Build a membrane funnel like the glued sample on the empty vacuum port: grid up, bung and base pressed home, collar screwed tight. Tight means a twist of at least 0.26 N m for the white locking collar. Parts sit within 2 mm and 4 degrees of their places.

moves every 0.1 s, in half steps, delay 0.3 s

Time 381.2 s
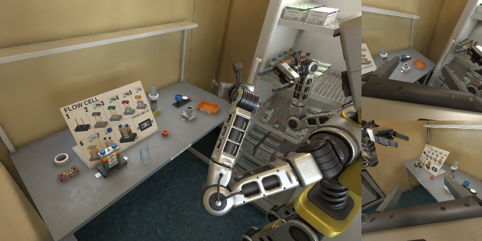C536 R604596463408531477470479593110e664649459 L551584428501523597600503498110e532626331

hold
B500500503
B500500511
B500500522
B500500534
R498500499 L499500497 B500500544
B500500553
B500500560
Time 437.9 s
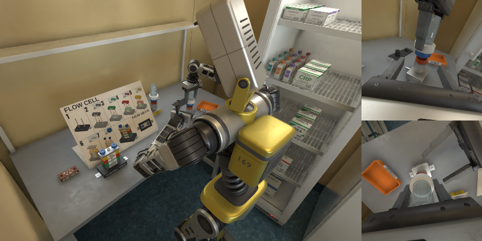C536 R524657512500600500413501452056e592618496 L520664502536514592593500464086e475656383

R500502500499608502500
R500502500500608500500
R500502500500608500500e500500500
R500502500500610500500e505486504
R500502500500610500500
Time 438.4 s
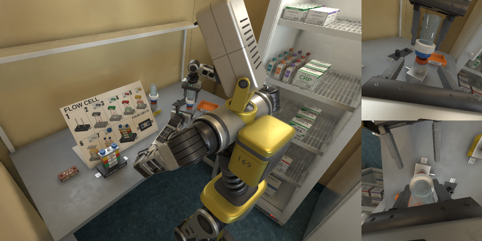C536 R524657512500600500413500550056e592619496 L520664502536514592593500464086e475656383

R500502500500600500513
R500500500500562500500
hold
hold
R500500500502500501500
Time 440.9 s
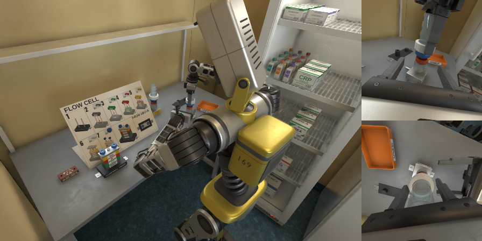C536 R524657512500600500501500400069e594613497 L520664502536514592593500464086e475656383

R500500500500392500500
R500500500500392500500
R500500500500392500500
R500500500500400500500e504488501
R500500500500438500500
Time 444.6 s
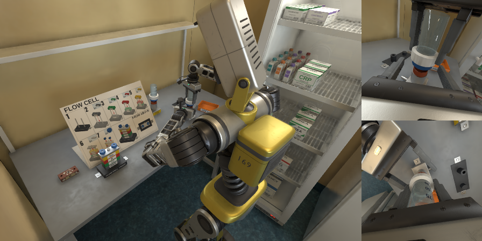C536 R524658513500600500459500591057e592619496 L525664514536514592593500464086e482652395

hold
R500500500500500500512 L500500500500500500460
L500500500500500500460
L500500500500500500460
L500500500500500500486
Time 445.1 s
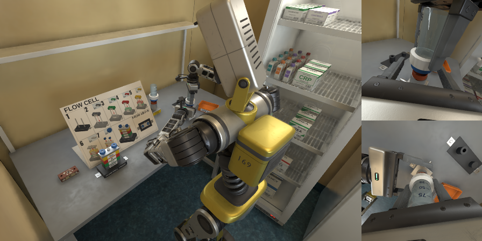C536 R524658513500600500485500599069e592620496 L525664516536514592593500464080e483651397

hold
hold
R500500500500458500500
R500500500500416500500
R500500500500402500500e505486504
R500502500500400500500
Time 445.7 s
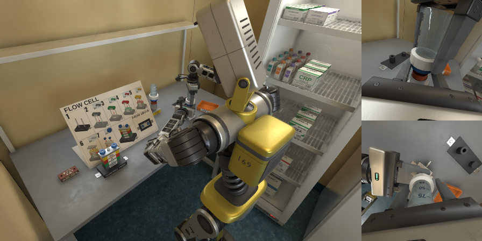C536 R524658512500600500473500596069e592619496 L525664516536514592593500464048e483651397

R500500500500400500500
R500500500500400500500 L500500500
R500500500500400500500
R500500500500400500500
R500500500500400500500e503486503
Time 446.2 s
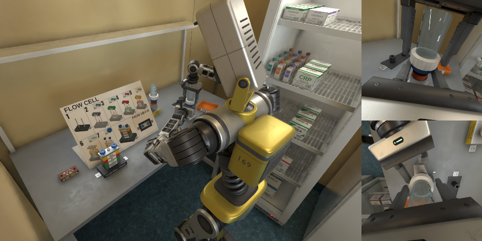C536 R524658513500600500406500534069e593617496 L525664516536514592593500464048e483651397

R500500500498400499500
R500500500500402500500
R500500500500402500500
R502498501500400500500
R500500500500400500500
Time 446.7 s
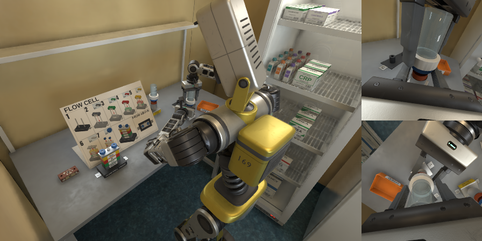C536 R524658512500600500418500443069e593614497 L525664516536514592593500464048e483651397

R500500500500400500500
R500500500500400500500e501488503
R500500500500400500500
R500500500500400500500
R500500500500400500500
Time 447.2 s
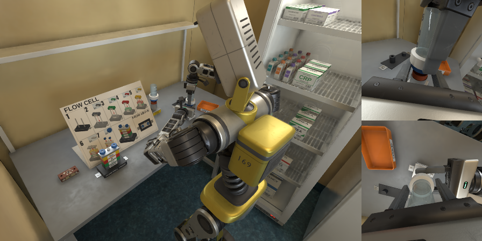C536 R524658513500600500499500400069e594612497 L525664516536514592593500464048e483651397

R500500500500400500500
R500500500500400500500
R500500500500402500500
R500500500500402500500e501488503
R500500500500408500500
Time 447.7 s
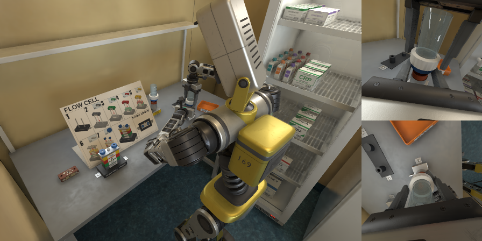C536 R524658512500600500581500441069e594611498 L525664516536514592593500464048e483651397

R500500500500442500500
hold
hold
R500500500500500500477
hold
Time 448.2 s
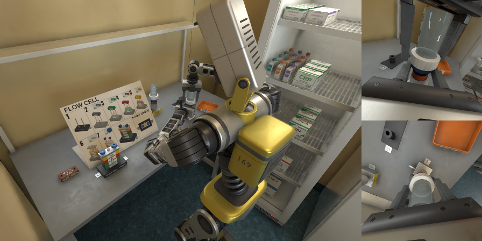C536 R524658512500600500600500501069e594609498 L525664516536514592593500464048e483651397

hold
hold
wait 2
R499500502502544501500
R499500502502588501500
R499500502500602500500
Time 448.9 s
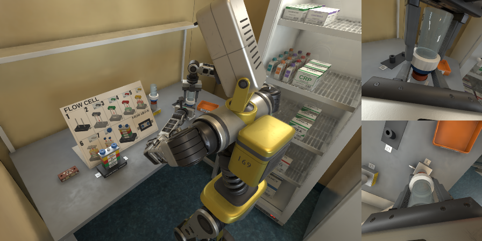C536 R524658512500600500600500501057e594609498 L525664516536514592593499464048e483651397

R499500502500602500500
R500500500502602501500e500500500
R500500500502602501500
R499500502500604500500
R499500502500604500500
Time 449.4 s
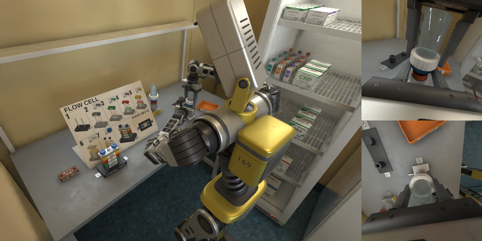C536 R524658512500600500562500421057e594611498 L525664516536514592593500464048e483651397

R500500500500602500500
R500500500502602501500
R500500500501604498500e498502499
R500500500501604498500
R500500500500602500500
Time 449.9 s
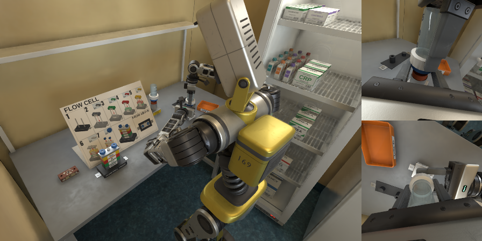C536 R524658512500600500469500405057e594613497 L525664516536514592593500464048e483651397

R500500500500602500500
R500500500501602498500
R500500500501604498500e496506499
R500500500500604500500
R500500500500602500500
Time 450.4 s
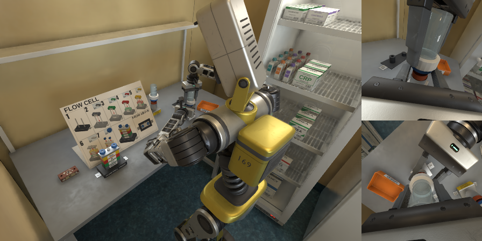C536 R524658512500600500404500473057e593615497 L525664516536514592593499464048e483651397

R500500500501602498500e496504499
R500500500499600497500
R500500500498582499500
R500500500500562500500
R500500500500544500500
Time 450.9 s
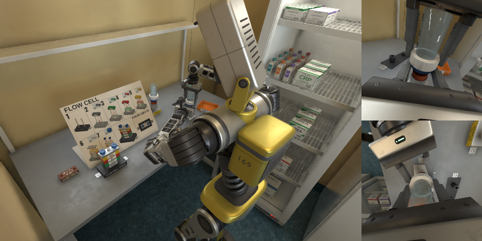C536 R524658512500600500423500564057e593617496 L525664516536514592593499464048e483651397

R500500500498532499500 L500500500501498503500
R500500500498518499500
hold
hold
R500500500500502500500 L500500500502498501530
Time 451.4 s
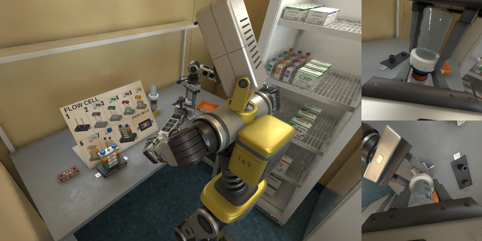C536 R524658513499600500451499587057e593619496 L525664516536514592593499463048e482650397

R500500500500500500500 L499500497
R500498500 L492500482
R500496500 L482500461
L475498440
L472490426500500500509
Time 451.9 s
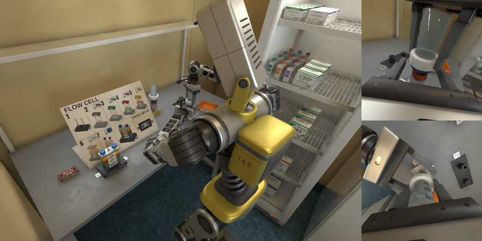C536 R524658513499600500451500587057e593619496 L525664514536514592593500464078e482652395

L471478423
L472468430502500501503
L480468446
L488476464500500500500
L494488483
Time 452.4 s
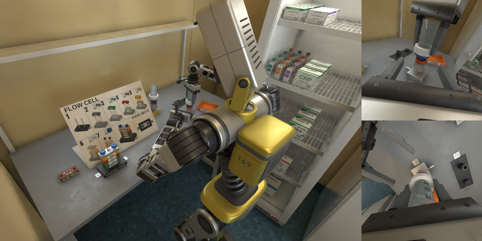C536 R524658513499600500451500587057e593619496 L517660495535514593593500464090e477660376

hold
hold
hold
hold
L501500498
R498492499
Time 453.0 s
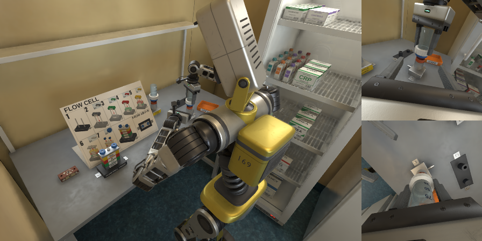C536 R524658513499600500451500587057e593619496 L515657490535514593593500464090e475661371

hold
hold
R500492500500500500517
hold
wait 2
R500494500500500500503
